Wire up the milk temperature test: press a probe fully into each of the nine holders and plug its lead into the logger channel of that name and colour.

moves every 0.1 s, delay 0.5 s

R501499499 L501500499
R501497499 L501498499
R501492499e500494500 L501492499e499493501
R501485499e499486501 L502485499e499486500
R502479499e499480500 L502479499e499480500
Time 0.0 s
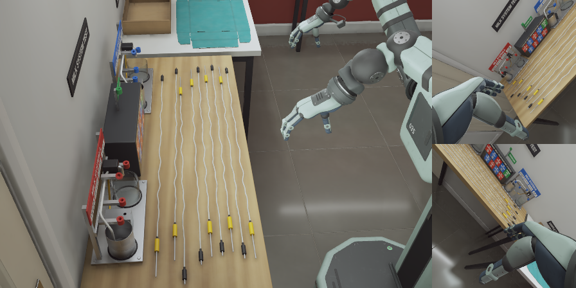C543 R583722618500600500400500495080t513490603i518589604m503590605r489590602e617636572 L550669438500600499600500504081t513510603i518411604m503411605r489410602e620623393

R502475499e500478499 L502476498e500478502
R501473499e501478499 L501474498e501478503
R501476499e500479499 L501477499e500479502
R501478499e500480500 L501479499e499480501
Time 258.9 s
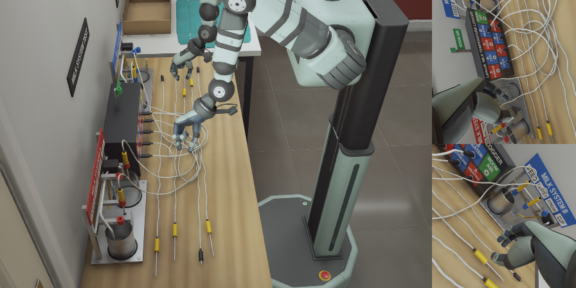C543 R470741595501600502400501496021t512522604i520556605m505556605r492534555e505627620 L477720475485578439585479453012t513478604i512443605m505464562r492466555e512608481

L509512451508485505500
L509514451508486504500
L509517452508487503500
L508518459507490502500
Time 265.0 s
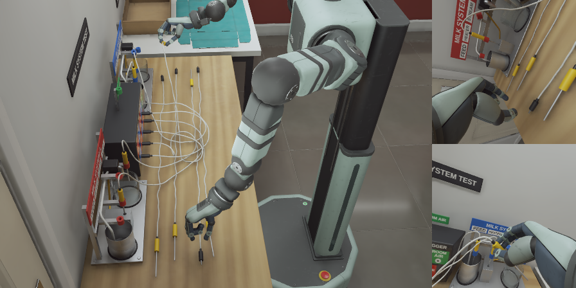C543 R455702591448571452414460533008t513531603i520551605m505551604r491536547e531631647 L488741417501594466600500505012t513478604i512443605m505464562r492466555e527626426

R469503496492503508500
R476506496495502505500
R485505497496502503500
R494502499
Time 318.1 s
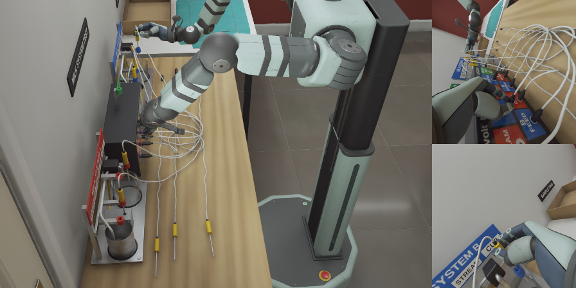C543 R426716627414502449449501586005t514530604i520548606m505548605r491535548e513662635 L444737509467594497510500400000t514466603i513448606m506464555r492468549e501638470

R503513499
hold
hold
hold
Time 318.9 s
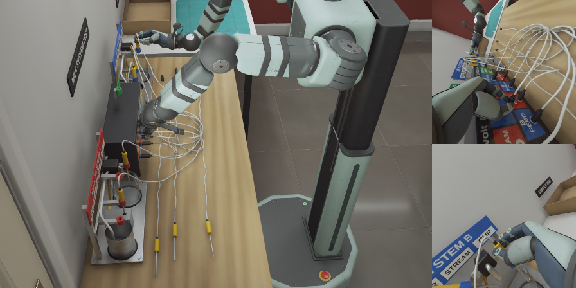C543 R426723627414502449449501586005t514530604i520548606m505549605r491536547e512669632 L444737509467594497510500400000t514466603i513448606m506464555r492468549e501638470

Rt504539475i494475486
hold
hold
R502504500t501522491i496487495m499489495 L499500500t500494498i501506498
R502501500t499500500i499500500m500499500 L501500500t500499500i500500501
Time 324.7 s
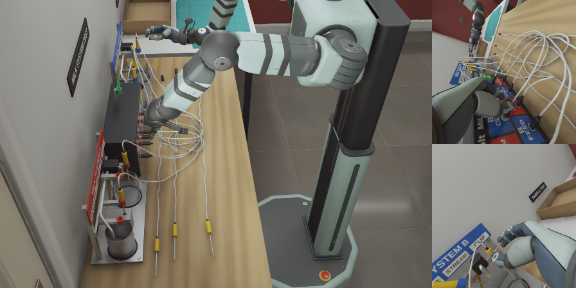C543 R437720632414503449449501586021t513522604i520556605m506556605r492534555e516665637 L447737510467594498506500400000t516467605i514457605m506463553r492468549e501638470

hold
hold
hold
L496501495t495498499i500497501m500501506r500499505
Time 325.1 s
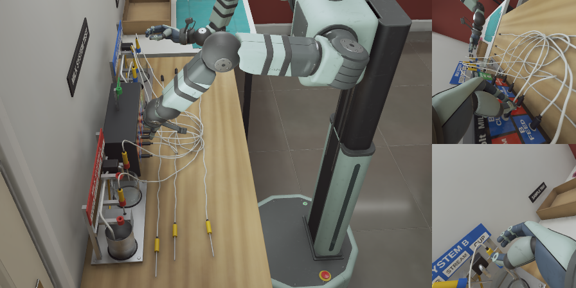C543 R437720632414503449449501586021t513522604i520556605m506556605r492534555e516665637 L447737510468595498506500400000t517468605i515458605m506463553r492468549e501639470

L504501496t494502498i499492500
L505502498t494507498i499489499
L504501499t495507498i499490498m500500505r500499503
L504500500t496507499i499491499m500500504
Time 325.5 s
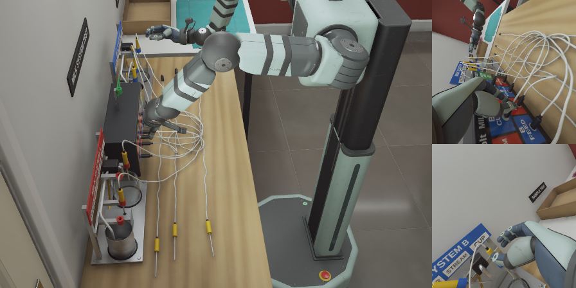C543 R437720632414503449449501586021t513522604i520556605m506556605r492534555e516665637 L447737510468595498505500400000t518468605i514457605m506463553r492468549e500639470

L505500500t499503500i499499500
L504501500t502500501i500502501
L502501500
Lt502498501
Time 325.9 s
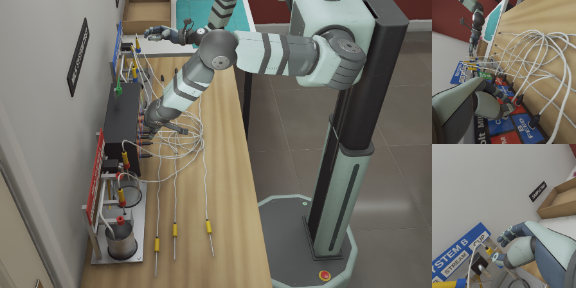C543 R435721632414503449449502586021t513522604i520556605m506556605r492534555e516665637 L447737509466594498507500400000t514469604i513451605m506464558r492467554e501636470

hold
Li500501500
hold
L502499499
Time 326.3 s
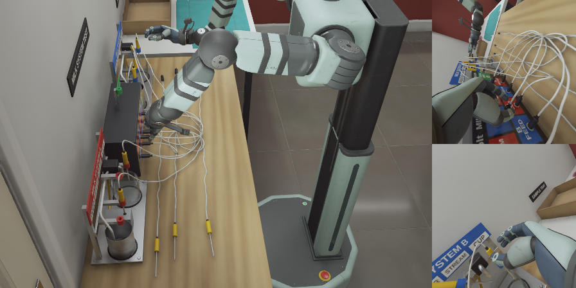C543 R436721632414503449449502586021t513522604i520556605m506556605r492534555e516665637 L448738510466594497507500400008t511475604i513445605m506464562r492466556e501636470

hold
Lt500497500i500502500
Lt500495500i500504500
hold
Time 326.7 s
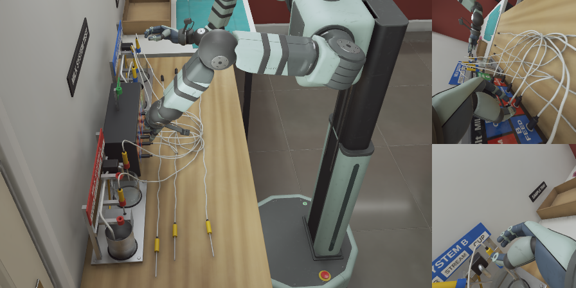C543 R436721632414503449449502586021t513522604i520556605m506556605r492534555e516665637 L448738510466594497507500400005t512474604i513447605m506464562r492466556e501636470

Lt500495500i500504500
Lt501500500i500504500
Lt500501500i500504500
Li501505500
Lt500493498i500504498
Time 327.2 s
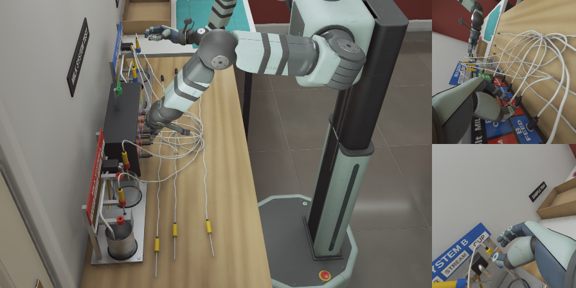C543 R436721632414503449449502586021t513522604i520556605m506556605r492534555e516665637 L448738510466594497507500400003t512471605i513449605m506464562r492466556e501636470

Lt502485495i502509496m500500498r500500498
Lt502478492i503517491m500500497
Lt502479492i503518492r500500497
Lt501483494i502515494m500500497
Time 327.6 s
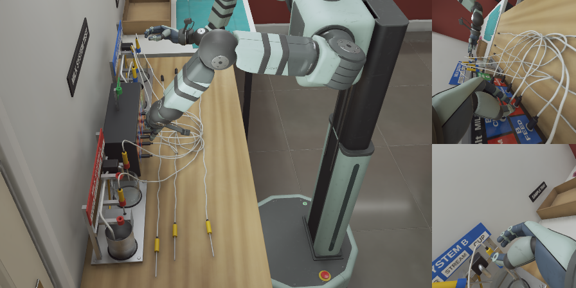C543 R436721632414503449449502586021t513522604i520556605m506556605r492534555e516665637 L448738510466594497507500400000t513470605i513453606m506464562r492466556e501636470

Lt501490497i500509497m500500497r500500498
Lt501493497i499507497r500500498
Lt501492497m500500497r500500498
Lt501493497i500506497m500500499
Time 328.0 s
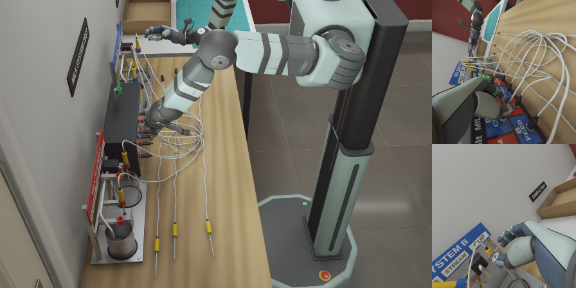C543 R436721632414503449449502586021t513522604i520556605m506556605r492534555e516665637 L448738510466594497507500400000t513467604i514455605m506464561r492466554e501636470

Lt501498499i500501499m500500502r500500501
Lt501504500i499495500m500502504r500500504
Lt501506501i499493501m499500506r500500505
Lt501506501i499492501
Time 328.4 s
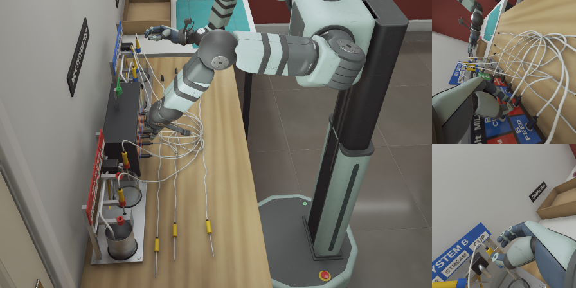C543 R436721632414503449449502586021t513522604i520556605m506556605r492534555e516665637 L448738510466594497507500400000t512466604i515455605m506463557r492466552e501636470

Li499495500
Lt500502500i500498500
hold
hold
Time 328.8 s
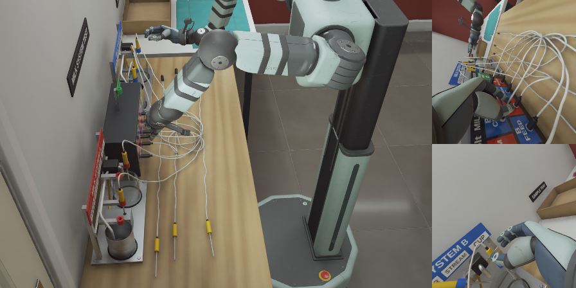C543 R436721632414503449449502586021t513522604i520556605m506556605r492534555e516665637 L448738510466594497507500400000t512469604i514453605m506464559r492466553e501636470

hold
hold
hold
hold
hold
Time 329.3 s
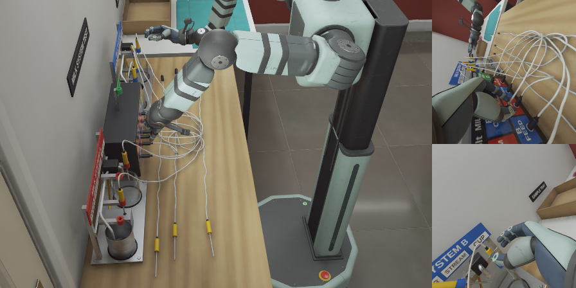C543 R436721632414503449449502586021t513522604i520556605m506556605r492534555e516665637 L448738510466594497507500400006t513474605i513448605m505463562r492466556e501636470

L501498499
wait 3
Lt500495500i500503500
Lt500494500i500505500
Lt500494500
Lt500494500i501505500
Lt500499500i501505500
Li501505499
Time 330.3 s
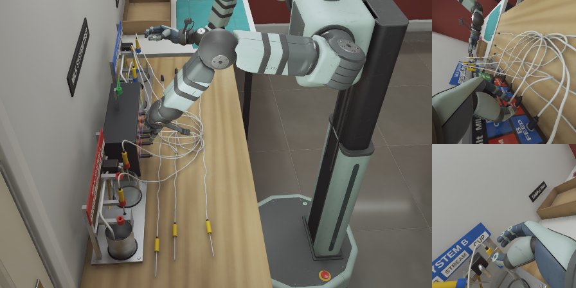C543 R436721632414503449449502586021t513522604i520556605m506556605r492534555e516665637 L448738510466594497507500400006t513474605i513448605m505463562r492466556e501636470

Lt500490497i501508497r500500499
Lt501482494i502514494m501500497r500500497
Lt502476490i503519491
hold
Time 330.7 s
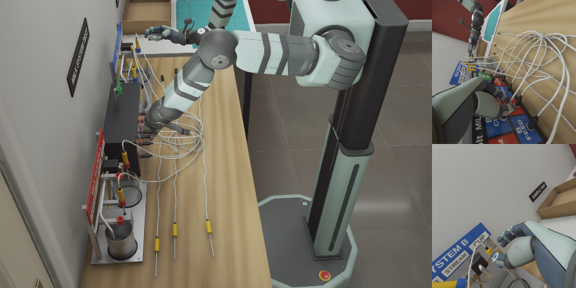C543 R436721632414503449449502586021t513522604i520556605m506556605r492534555e516665637 L448738510466594497507500400000t513469605i514452606m505463562r492466556e501636470

L502499500t501484494i502513495m500500497r500500498
Lt501490497i501509497r500500498
Lm500500497r500500498
Lm500500497r500500498
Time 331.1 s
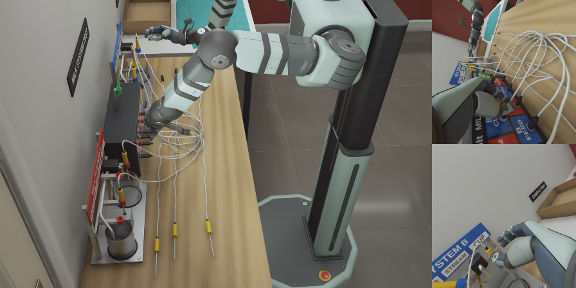C543 R436721632414503449449502586021t513522604i520556605m506556605r492534555e516665637 L448738510466594497507500400000t513467605i514455605m505463561r492466554e501636470

Lt501489496r500500498
Lt501490497i501508497m500500499
Lt500497498i500502498m500500503r500500502
Lt500504499i499496499m500500505r500500505
Lt500506500i499494500m500502504
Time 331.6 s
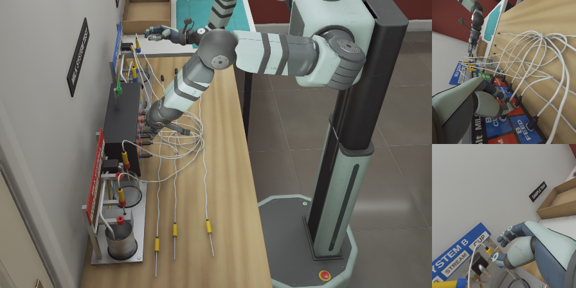C543 R436721632414503449449502586021t513522604i520556605m506556605r492534555e516665637 L448738510466594497507500400000t513467605i514454606m506463557r492466551e501636470

Lt500506499i499493500m500501503r500500504
Lt500504500i499496501m500500502
Lt500502500
Lm500499501
Lt500499500m500499501
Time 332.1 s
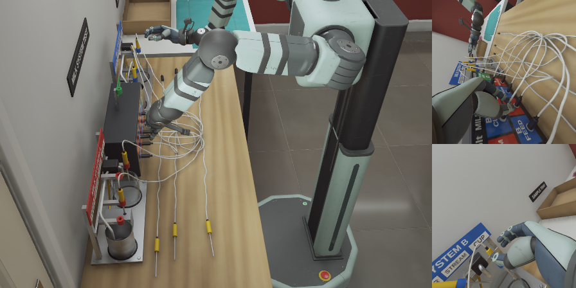C543 R436721632414503449449502586021t513522604i520556605m506556605r492534555e516665637 L448738510466594497507500400000t513469605i514453605m506463558r492466552e501636470

Lt500499500
L501499499
L501498499
hold
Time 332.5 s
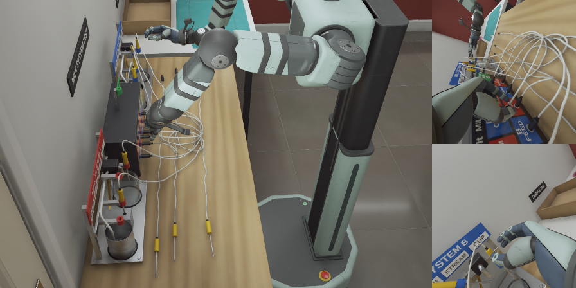C543 R436721632414503449449502586021t513522604i520556605m506556605r492534555e516665637 L448738510466594497507500400006t512474605i513447606m506464561r492466556e501636470

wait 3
Lt500496500i501505500
Lt500495500i501507500
Lt500495500i501507500
Lt500495500i501507499
Lt500497499
Lt501489496i502512495m500500499r500500498
